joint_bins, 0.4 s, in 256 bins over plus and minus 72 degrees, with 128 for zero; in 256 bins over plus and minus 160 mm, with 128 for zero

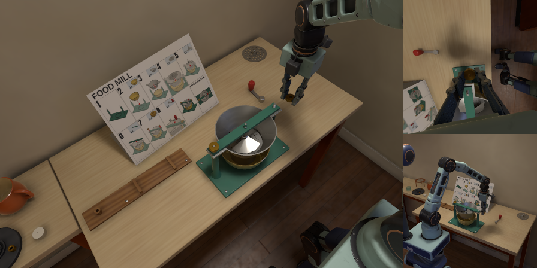R joints 13 24 -16 104 7 52 -127, 460 -205 204, 1 -1 -100, -99 -11 -1, 28. Torso joints 374. Base. Camera 164 343 850, 48 -31 -82, -64 -76 -8

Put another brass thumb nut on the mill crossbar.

130 122 142 126 121 135 84 2 128 128 128 128
